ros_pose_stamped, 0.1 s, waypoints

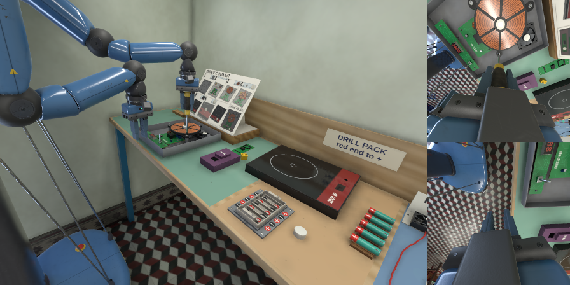R 349 -138 972, 0 0 -100, 99 15 0, 24. L 586 -99 1040, 0 0 -100, 78 -62 0, 30. Base. Camera 80 -840 1295, 61 66 -43, 76 -65 7
right_pose: {position: {x: 0.3489, y: -0.1381, z: 0.9717}, orientation: {x: 0.654, y: 0.757, z: 0.001, w: 0.002}}
right_gripper: {position: 0.0240}
left_pose: {position: {x: 0.5856, y: -0.0986, z: 1.0399}, orientation: {x: -0.901, y: -0.435, z: -0.003, w: 0.001}}
left_gripper: {position: 0.0300}
base: {forward: 0.0000, left: 0.0000, turn_left: 0.000}

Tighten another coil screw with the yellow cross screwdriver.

right_pose: {position: {x: 0.3491, y: -0.1381, z: 0.9719}, orientation: {x: 0.654, y: 0.757, z: 0.006, w: -0.003}}
left_pose: {position: {x: 0.5849, y: -0.0967, z: 1.0346}, orientation: {x: -0.999, y: 0.040, z: 0.003, w: 0.003}}
left_gripper: {position: 0.0002}
